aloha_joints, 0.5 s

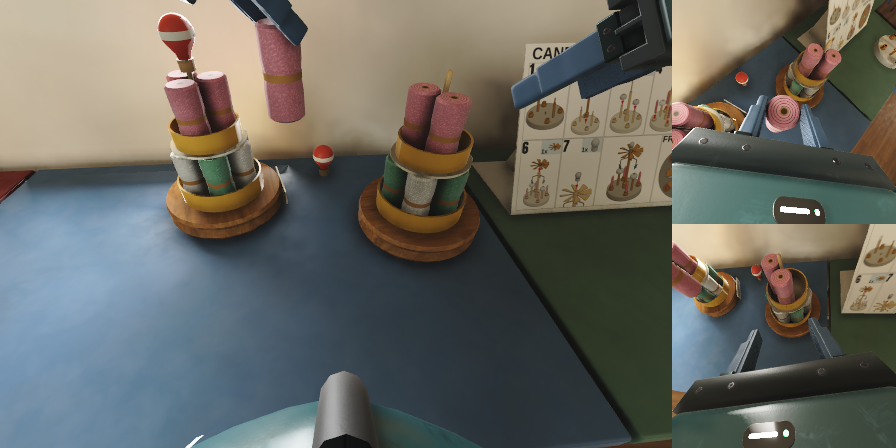R joints 117 64 -68 131 -84 87 52, 386 -188 303, 67 25 -70, 34 -94 -1, 66. L joints 116 42 -77 102 -77 72 18, 479 70 332, 47 -53 -71, -75 -66 -1, 45. Torso joints 260. Base. Head 1 43. Camera 112 2 393, 73 2 -68, 2 -100 0
[2.027, 0.737, -1.339, 1.781, -1.344, 1.256, 0.321, 0.41, 2.049, 1.119, -1.182, 2.282, -1.473, 1.519, 0.901, 0.60, 0.260, 0.000, 0.000, 0.000, 0.022, 0.752]

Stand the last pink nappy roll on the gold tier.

[2.090, 0.354, -1.353, 1.474, -1.383, 1.247, 0.387, 0.37, 2.049, 1.120, -1.182, 2.282, -1.472, 1.518, 0.900, 0.60, 0.260, 0.000, 0.000, 0.000, 0.022, 0.752]
